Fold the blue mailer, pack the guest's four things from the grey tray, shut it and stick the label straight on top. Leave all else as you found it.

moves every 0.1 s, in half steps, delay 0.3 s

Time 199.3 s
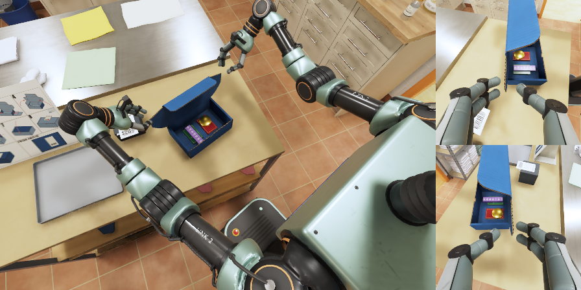C567 R510665406447576463435491575026t500478646i512521647m488521646e584640362 L437665343544576547565509425026t500522646i512479646m488479647e469640264

R482540489 L512540516499496504500
R483544485 L517546515
R487540486 L517540513
R492524490 L511524507
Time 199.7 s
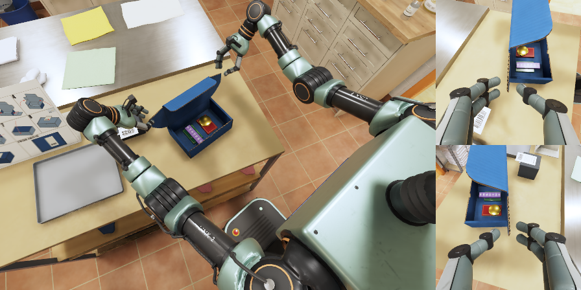C567 R507670406450580467434490575026t500478646i512521647m488521646e580639361 L437670346539580546567510427026t500522646i512479646m488479647e472642266

hold
hold
hold
Rt500505500i500494500m500495500 Lt500494499i500504500m500505500
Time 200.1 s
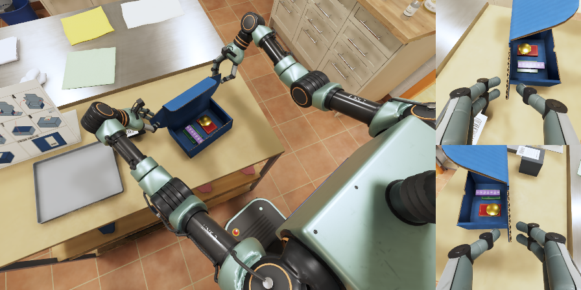C567 R503679404450580467434490575026t500478646i512521647m488521646e579642359 L440679349538580546568510427026t500522646i512479646m488479647e475644267

hold
Rt500505500i500494500 Lt500494499i500504500m500505500
Rt500505500i500494500m500495500 Lt500495500i500504500m500505500
Rt500505500i500494500m500495500 Lt500496500i500504500m500505500
Rt500505500i500494500 Lt500496500i500504500m500505500
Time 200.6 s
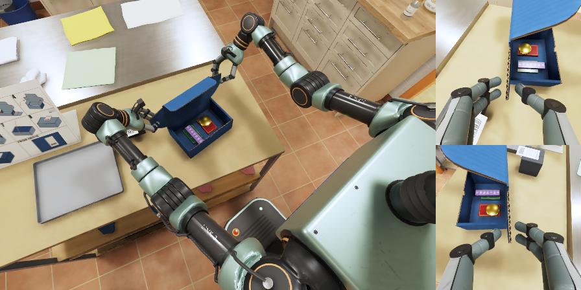C567 R503679404450580467435490575020t500481646i512517647m488518646e579642359 L440679349538580546568510427020t500518645i512481646m488481647e475644267

Rt500505500i500494499m500495500 Lt500495500i500504500m500505500
Rt500505500i500494499m500495500 Li500504500m500505500
Rt500505500i500494500m500495500 Lt500496500i500504500m500505500
Rt500505500i500499500m500495500 Lt500496500i500504500m500505500
